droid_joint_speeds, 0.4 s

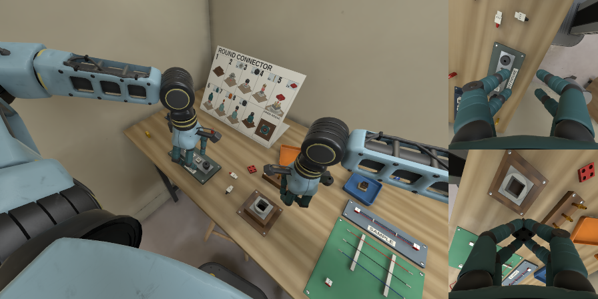R joints 95 25 -98 110 92 -83 65, 391 -33 908, 1 -1 -100, 94 34 0, 0, tips 19 -7 130, 19 9 130, -19 10 130, -19 -8 130. L joints -31 114 32 132 104 -75 60, 357 262 948, 0 0 -100, -99 -11 0, 40, tips 18 28 131, 19 -28 131, -19 -28 131, -19 28 131. Torso joints 660. Base. Camera 122 36 1355, 57 29 -77, 45 -89 0

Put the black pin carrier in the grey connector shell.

[-0.09, -0.29, -0.02, -0.07, -0.08, 0.05, 0.01, 1.00, 0.000, 0.000, 0.000, 0.000, 0.000, 0.000, 0.000, 0.000, 0.000, 0.000, 0.000, 0.000, 0.00, 0.01, 0.00, 0.00, 0.00, 0.00, 0.00, 0.65, 0.000, 0.000, 0.000, 0.000, 0.000, 0.000, 0.000, 0.000, 0.000, 0.000, 0.000, 0.000, 0.000, 0.000, 0.000, 0.000]
